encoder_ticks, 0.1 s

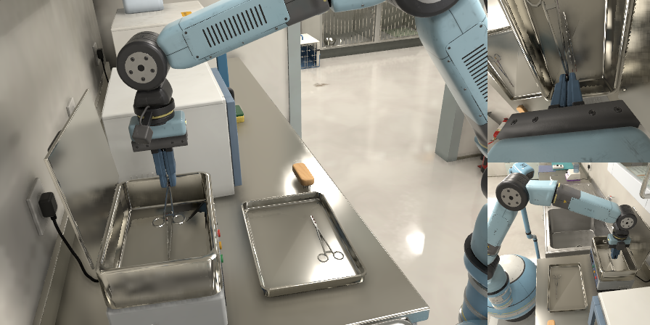R joints -83 28 -3 81 1 72 84, 274 692 215, 0 -1 -100, 8 100 -1, 5. Camera -457 665 623, 87 -14 -48, -20 -98 -7
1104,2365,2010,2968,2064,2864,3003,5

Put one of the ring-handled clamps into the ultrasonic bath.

1097,2416,2015,2941,2066,2837,3015,0
